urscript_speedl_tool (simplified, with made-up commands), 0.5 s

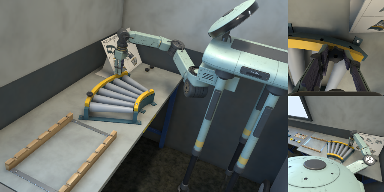R -57 764 1516, 0 100 0, 44 0 90, 34. Base. Camera 1668, 7 53 85, 99 -14 0

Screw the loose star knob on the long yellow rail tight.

speedl(in_tool([0.001, -0.001, 0.000, 0.01, 0.00, 1.77]), a=5)
rq_move(205)
set_base([0.000, 0.000, 0.000])
